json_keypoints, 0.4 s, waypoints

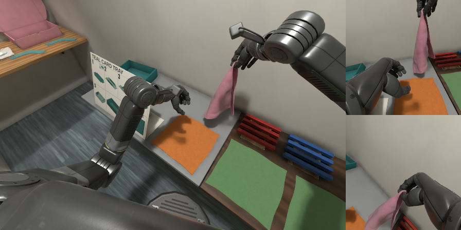R 550 -91 1156, 24 18 -96, 97 -2 24, 0, tips 15 47 122, 25 54 125, 5 53 125, -13 48 122, -27 50 110. L 437 62 1015, 4 -47 -88, -99 12 -11, 37, tips 15 -21 125, 21 -73 125, 4 -72 125, -13 -73 122, -28 -75 109. Base. Head 14 52. Camera 68 17 1443, 59 15 -79, 24 -97 0
{"right": {"points": [521.8, -112.6, 1270.7, 540.4, -91.0, 1153.7, 559.8, -91.3, 1158.4], "thumb": [15.2, 46.5, 121.7], "index": [25.1, 54.3, 125.5], "middle": [4.6, 52.9, 124.8], "ring": [-12.9, 48.4, 121.8], "little": [-27.1, 50.1, 109.5]}, "left": {"points": [432.7, 118.0, 1121.4, 409.1, 65.6, 1012.3, 465.0, 58.6, 1018.3], "thumb": [14.5, -21.1, 124.6], "index": [21.4, -72.9, 125.5], "middle": [3.5, -72.5, 125.0], "ring": [-12.6, -73.0, 121.8], "little": [-27.8, -74.9, 109.4]}, "base": [0.0, 0.0, 0.000], "head": [0.245, 0.909]}

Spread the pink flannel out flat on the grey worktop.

{"right": {"points": [525.1, -103.4, 1268.4, 551.9, -81.3, 1153.1, 570.6, -86.5, 1158.1], "thumb": [19.1, 71.5, 107.5], "index": [19.5, 36.1, 116.8], "middle": [4.8, 44.5, 120.5], "little": [-27.1, 50.0, 109.5]}, "left": {"points": [423.6, 125.7, 1094.7, 405.6, 52.9, 996.8, 462.1, 53.1, 1002.8], "thumb": [14.7, -21.2, 124.6], "middle": [3.6, -72.5, 125.0], "little": [-27.5, -74.6, 109.4]}, "base": [0.0, 0.1, 0.000]}
